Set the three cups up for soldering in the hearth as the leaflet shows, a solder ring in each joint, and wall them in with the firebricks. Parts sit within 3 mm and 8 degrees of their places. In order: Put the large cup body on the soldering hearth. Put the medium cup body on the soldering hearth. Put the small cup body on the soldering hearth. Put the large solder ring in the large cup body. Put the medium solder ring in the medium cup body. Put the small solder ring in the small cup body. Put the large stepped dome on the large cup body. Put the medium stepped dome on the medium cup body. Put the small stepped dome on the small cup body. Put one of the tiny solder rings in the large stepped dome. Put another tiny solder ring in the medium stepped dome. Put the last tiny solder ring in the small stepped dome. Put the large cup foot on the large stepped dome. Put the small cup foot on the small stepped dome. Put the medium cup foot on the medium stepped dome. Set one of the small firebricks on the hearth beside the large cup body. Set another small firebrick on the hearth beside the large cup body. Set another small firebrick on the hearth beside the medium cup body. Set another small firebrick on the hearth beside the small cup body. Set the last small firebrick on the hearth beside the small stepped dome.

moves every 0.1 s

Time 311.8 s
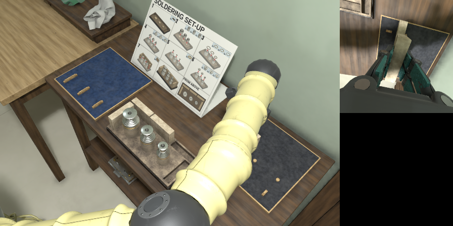C553 R555701388501600500578499563024e500616286

R453499504500496501500
R452499502500496501500e494493487
R453499501500496501500
R454500502500497501500
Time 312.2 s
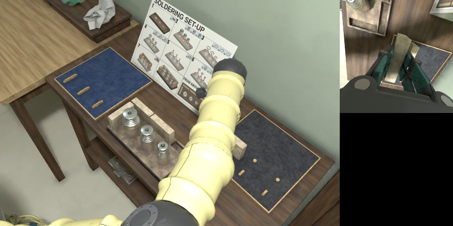C553 R537701389501600500574499567024e497612280

R455501504500498501500
R455506504e496494498
R459511503
R468519501
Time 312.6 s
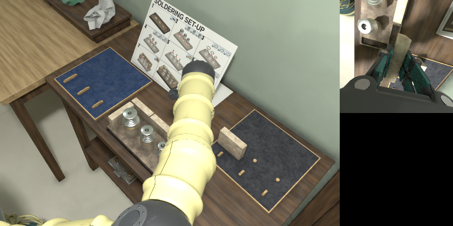C553 R516705390500600500573500568024e494608279

R477524500
R486524500e504506505
R494522500
R498519500500500500500
